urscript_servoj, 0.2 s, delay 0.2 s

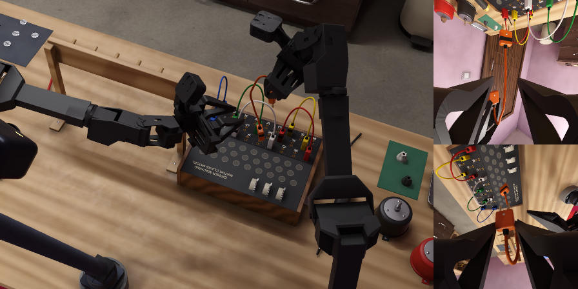R joints 34 19 42 21 106 -46, 399 -152 350, -3 40 -92, -100 2 4, 25. L joints 74 25 72 -76 39 91, 352 -104 287, 79 -56 -24, 55 83 -11, 34. Camera -344 -409 1271, 51 25 -82, 50 -87 4
servoj([0.6015, 0.3389, 0.7248, 0.3641, 1.8421, -0.7966]) # right
rq_move(157) # right
servoj([1.2947, 0.4335, 1.2647, -1.3346, 0.6774, 1.5834]) # left
rq_move(122) # left

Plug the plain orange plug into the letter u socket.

servoj([0.6384, 0.2854, 0.7571, 0.2468, 1.7818, -0.4912]) # right
rq_move(174) # right
servoj([1.2951, 0.4857, 1.3454, -1.6792, 0.6955, 1.8793]) # left
rq_move(124) # left
